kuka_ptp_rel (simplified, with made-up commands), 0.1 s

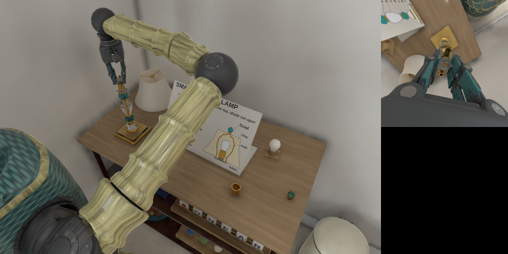R joints 109 10 89 96 109 91 -136, 626 204 327, 0 0 -100, -67 74 0, 25. Torso joints 561. Base. Camera 30 -544 943, 58 40 -71, 54 -84 -3

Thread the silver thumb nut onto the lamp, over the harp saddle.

PTP_REL {A1 -0.10, A2 -0.01, A3 -0.10, A4 0.08, A5 -0.10, A6 -0.13, A7 0.05}
GRIP(14.8)
